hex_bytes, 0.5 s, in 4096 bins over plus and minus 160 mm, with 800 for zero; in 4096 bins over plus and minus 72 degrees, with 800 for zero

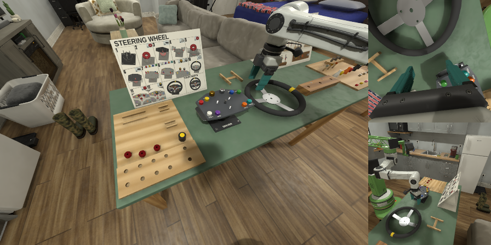R 327 319 495, -1 100 0, 1 0 -100, 80. Base. Camera 442, 0 78 63, 100 0 0

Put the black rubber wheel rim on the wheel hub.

D8B6E48E97FD80199B00D800800800
